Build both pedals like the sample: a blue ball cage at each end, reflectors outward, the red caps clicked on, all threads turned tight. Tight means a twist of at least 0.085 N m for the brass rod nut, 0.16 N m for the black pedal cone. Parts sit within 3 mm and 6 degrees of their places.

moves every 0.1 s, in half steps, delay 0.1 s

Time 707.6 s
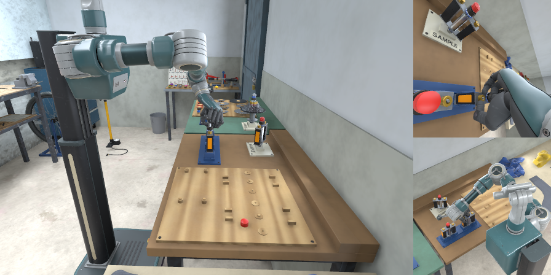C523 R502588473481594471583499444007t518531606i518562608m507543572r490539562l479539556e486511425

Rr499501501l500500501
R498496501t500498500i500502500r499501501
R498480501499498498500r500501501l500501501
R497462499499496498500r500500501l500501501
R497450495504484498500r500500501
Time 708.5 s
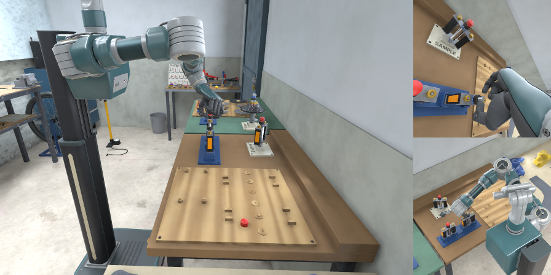C523 R502577471489596473591499459010t518529606i518564608m507543574r490540566l478539559e484503417

R498492486509466496500
R498494486510466498500
R497496484511464499500
R496500482513462499500
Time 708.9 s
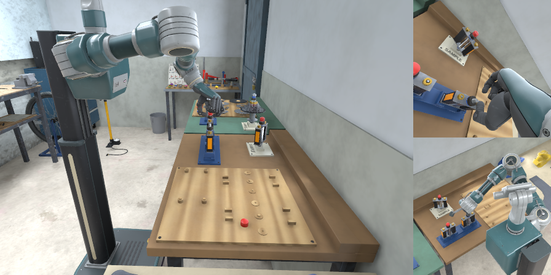C523 R502575468497597478598499483010t518529606i518564608m507543574r490540566l478539560e480500405

R498502481513462499500
R498504481513460500500e459506422
R498506481513458500500e453508418
R500510480512458503500e451514422
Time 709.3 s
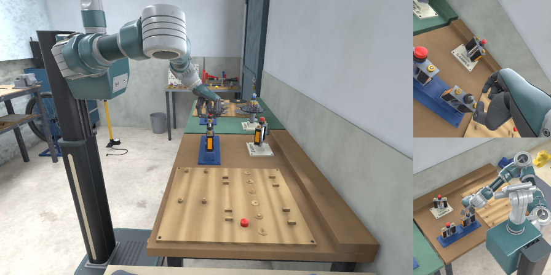C523 R502575464502599486599500510010t518529606i518564608m507543574r490540566l478539560e473501389

R500516480512460503500e450520426
R501524482512462503500e454522438
R499532483511466504500
R499534489506476504500
